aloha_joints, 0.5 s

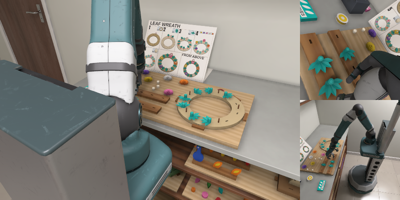R joints -30 30 118 11 4, 465 254 92, -24 -10 -96, 86 44 -26, 15, tips 16 26 125, 15 68 125, 7 43 74. Torso joints 642. Base. Camera -195 -259 595, 69 46 -56, 54 -84 -3
[-0.524, 0.517, 2.059, 0.185, 0.063, 0.16, 0.016, 0.026, 0.125, 0.015, 0.068, 0.125, 0.007, 0.043, 0.074, 0.642, 0.000, 0.000, 0.000]

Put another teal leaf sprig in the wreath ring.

[-0.557, 0.552, 2.050, 0.134, -0.004, 0.16, 0.016, 0.025, 0.125, 0.015, 0.068, 0.126, 0.007, 0.043, 0.074, 0.642, 0.000, 0.000, 0.001]
